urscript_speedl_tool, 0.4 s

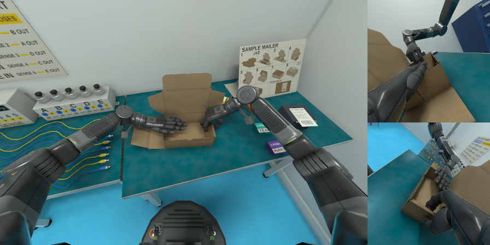R 126 520 367, -7 100 0, -100 -7 -4, 16, tips 15 31 123, 24 62 125, 6 62 125, -10 41 62, -22 39 56. L -76 560 347, 47 87 -13, -88 46 -8, 28, tips 49 -105 74, 27 -144 97, 4 -154 102, -18 -145 98, -40 -124 84. Base. Head 0 47. Camera 569, 0 79 61, 100 0 0

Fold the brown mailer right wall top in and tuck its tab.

speedl(in_tool([0.000, -0.002, 0.000, -0.54, 0.01, 0.00]), a=5) # right
rq_move(255) # right
set_thumb([0.000, 0.014, -0.005]) # right
set_index([-0.001, -0.010, -0.002]) # right
set_middle([0.000, -0.010, -0.006]) # right
set_ring([0.000, 0.002, -0.003]) # right
set_little([0.002, 0.003, -0.002]) # right
speedl(in_tool([0.000, 0.000, 0.000, 0.00, 0.00, 0.00]), a=5) # left
rq_move(178) # left
set_thumb([0.000, 0.000, 0.000]) # left
set_index([0.000, 0.000, 0.000]) # left
set_middle([0.000, 0.000, 0.000]) # left
set_ring([0.000, 0.000, 0.000]) # left
set_little([0.000, 0.001, 0.003]) # left
set_base([0.000, 0.000, 0.000])
set_head([0.00, 0.00])
